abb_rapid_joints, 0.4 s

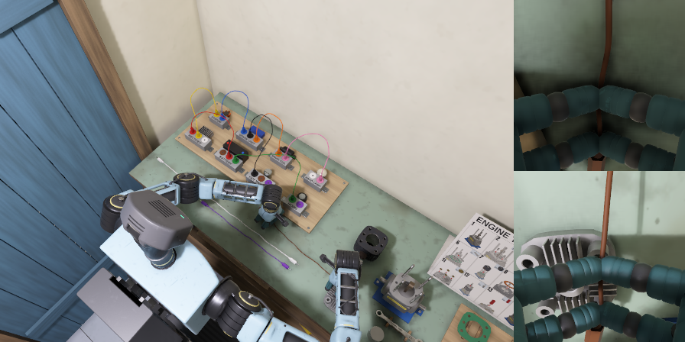R joints 33 81 -46 113 75 -84 35, 395 -395 52, -1 -6 -100, 100 -9 0, 0, tips 19 -4 109, 19 7 109, -19 5 110, -19 -5 110. L joints 56 0 -72 70 50 -95 52, 466 -36 -6, 1 7 -100, -98 20 0, 0, tips 19 6 109, 19 -6 109, -19 -6 109, -19 6 109. Torso joints 696. Base. Camera -46 -428 1408, 40 34 -85, 61 -79 -3
T_ROB_R: MoveAbsJ [32.7,81.4,-45.6,113.4,75.1,-83.6,35.3], vmax, fine, tool0;
T_ROB_R: g_MoveTo 0.0;
T_ROB_R: Set_thumb [18.6,-3.8,109.1];
T_ROB_R: Set_index [18.6,6.6,109.4];
T_ROB_R: Set_middle [-18.6,4.9,110.1];
T_ROB_R: Set_ring [-18.6,-4.8,109.9];
T_ROB_L: MoveAbsJ [56.3,0.4,-72.3,69.6,49.9,-95.3,51.6], vmax, fine, tool0;
T_ROB_L: g_MoveTo 0.0;
T_ROB_L: Set_thumb [18.6,5.6,108.7];
T_ROB_L: Set_index [18.6,-6.0,108.7];
T_ROB_L: Set_middle [-18.6,-6.2,109.3];
T_ROB_L: Set_ring [-18.6,6.3,109.3];
Set_torso [696.4];
Set_base [0.0,0.0,0.0];

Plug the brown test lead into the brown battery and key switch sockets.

T_ROB_R: MoveAbsJ [33.8,81.4,-44.7,114.6,75.9,-85.5,36.1], vmax, fine, tool0;
T_ROB_R: Set_thumb [18.6,14.1,89.2];
T_ROB_R: Set_index [18.6,-18.4,77.3];
T_ROB_R: Set_middle [-18.6,-20.1,75.7];
T_ROB_R: Set_ring [-18.6,20.2,76.9];
T_ROB_L: MoveAbsJ [57.0,1.6,-71.5,71.9,50.7,-96.9,52.2], vmax, fine, tool0;
T_ROB_L: g_MoveTo 0.5;
T_ROB_L: Set_thumb [18.6,-12.2,90.2];
T_ROB_L: Set_index [18.6,18.3,78.3];
T_ROB_L: Set_middle [-18.6,18.0,79.1];
T_ROB_L: Set_ring [-18.6,-17.9,79.3];
